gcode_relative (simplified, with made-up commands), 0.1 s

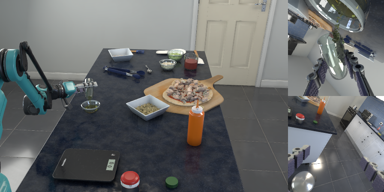R 400 -65 261, 52 77 -37, 85 -44 29, 116. L 107 999 108, 65 73 -20, -63 38 -68, 39. Camera 473 -328 763, -7 88 -46, 100 8 0

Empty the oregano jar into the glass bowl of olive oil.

T2 G91 G1 X2.2 Y-3.0 Z1.7 A3.2 B1.9 C-0.7 S0.0
